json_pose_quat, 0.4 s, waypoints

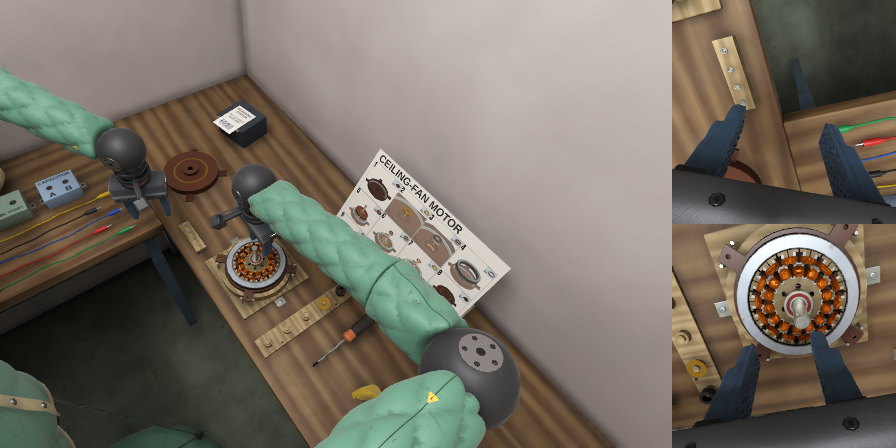R 596 232 982, 0 0 -100, -3 100 0, 43. L 427 453 978, 0 0 -100, -90 43 0, 62. Base. Camera 370 -218 1801, 41 40 -82, 79 -60 10
{"right": {"position": [0.596, 0.232, 0.982], "rotation": [0.001, 0.013, -1.000, 0.002], "gripper": 0.043}, "left": {"position": [0.427, 0.453, 0.978], "rotation": [0.000, -0.535, 0.845, -0.003], "gripper": 0.062}, "base": [0.000, 0.000, 0.000]}

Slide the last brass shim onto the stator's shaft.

{"right": {"position": [0.655, 0.107, 0.923], "rotation": [0.002, 0.010, -1.000, -0.001], "gripper": 0.047}, "left": {"position": [0.428, 0.453, 0.978]}}
